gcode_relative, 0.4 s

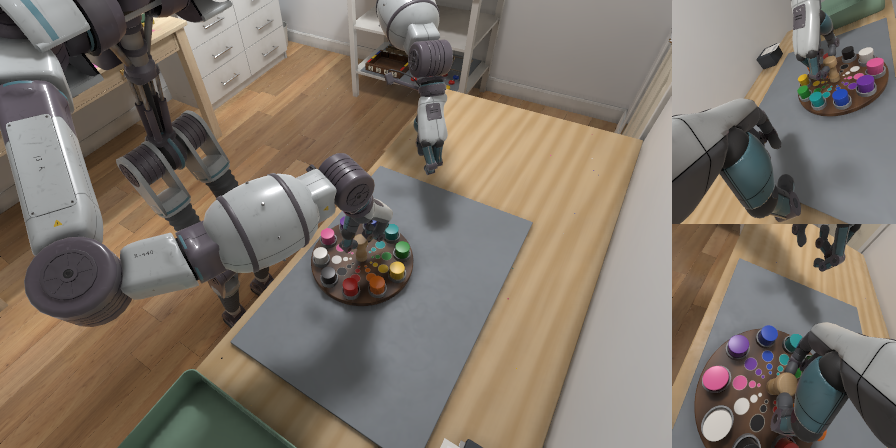R 598 -8 81, -11 -29 -95, 33 89 -31, 15, tips 23 33 133, 26 82 135, 9 56 79. L 613 285 117, 0 0 -100, -65 76 0, 28, tips 24 -25 133, 25 -91 135, 9 -55 92. Base. Camera 930 -486 846, -42 50 -76, 82 56 -8

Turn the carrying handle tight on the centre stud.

T1 G91 G1 X-3.4 Y0.6 Z-0.2 A0.2 B0.1 C-42.0 S0.4
T2 G91 G1 X0.0 Y0.0 Z0.0 A0.0 B0.0 C0.0 S28.4
